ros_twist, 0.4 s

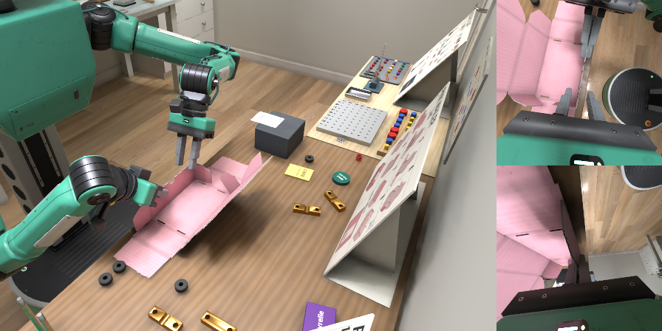R 545 -44 52, 3 71 -70, -100 0 -5, 2. L 543 57 73, 9 -46 -88, -100 -2 -9, 30. Base. Camera 1023 -470 632, -38 68 -63, 86 51 2

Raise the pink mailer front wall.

right_twist: {linear: {x: 0.000, y: 0.000, z: -0.002}, angular: {x: -0.01, y: -0.01, z: 0.00}}
right_gripper: {position: 0.022}
left_twist: {linear: {x: 0.006, y: -0.030, z: -0.056}, angular: {x: 0.00, y: 0.00, z: 0.01}}
left_gripper: {position: 0.000}
cmd_vel: {linear: {x: 0.000, y: 0.000}, angular: {z: 0.000}}
